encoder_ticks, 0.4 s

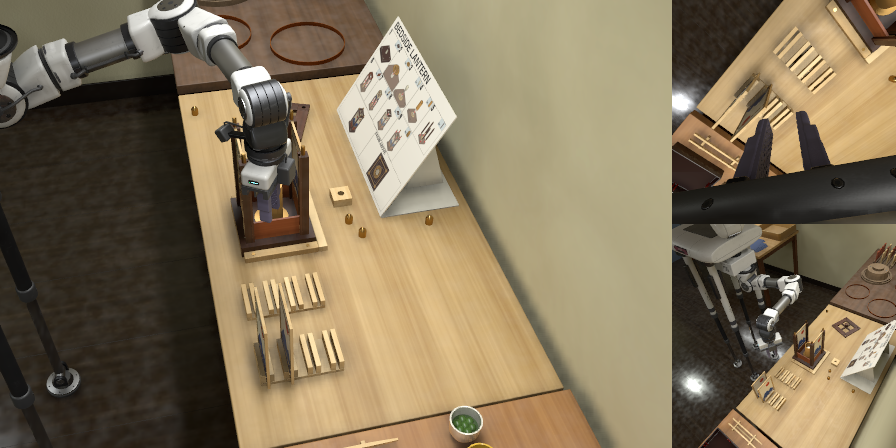R joints -10 103 84 88 77 96 -47, 692 -321 315, 1 -1 -100, 53 85 0, 26. Torso joints 663. Base. Camera 545 -1330 1275, 18 69 -70, 97 -24 2
1936,3224,3003,3045,2926,3139,1510,26,663,0,0,2048

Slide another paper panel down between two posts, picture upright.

2078,3164,3038,2980,2985,3108,1935,26,663,0,0,2048
